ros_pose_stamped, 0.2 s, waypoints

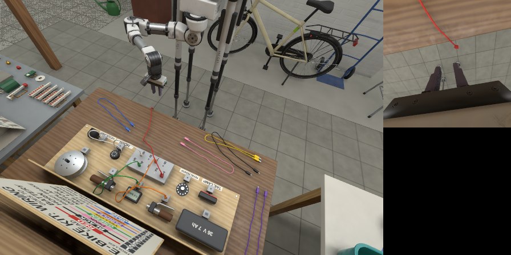R 583 -68 911, -1 0 -100, 2 -100 0, 30. Base. Camera 1209 354 1658, -54 -16 -83, -40 91 9
pose: {position: {x: 0.5835, y: -0.0682, z: 0.9111}, orientation: {x: 1.000, y: 0.011, z: -0.006, w: 0.001}}
gripper: {position: 0.0299}
base: {forward: 0.0000, left: 0.0000, turn_left: 0.000}

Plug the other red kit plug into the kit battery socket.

pose: {position: {x: 0.5740, y: -0.0934, z: 0.8611}, orientation: {x: 0.995, y: 0.102, z: 0.019, w: -0.001}}
base: {forward: 0.0002, left: -0.0001, turn_left: 0.000}
